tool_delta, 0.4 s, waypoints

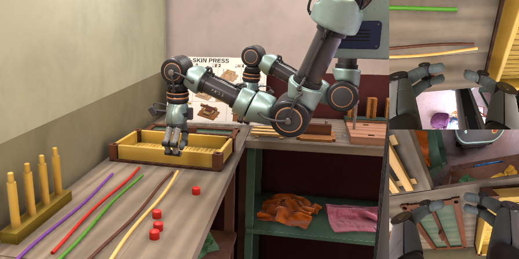R 179 391 1573, -8 100 4, -33 2 -94, 32, tips 0 -25 129, 12 24 130, -12 24 130. L -46 392 1226, 0 100 6, 33 -6 94, 32, tips 0 25 129, 12 -24 131, -12 -24 131. Base. Camera 1278, 0 26 97, 100 0 0

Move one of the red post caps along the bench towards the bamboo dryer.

R500500501500500500499t500500500i500500500m500500500 L498490502500502539501t500500500i500500500m500500500
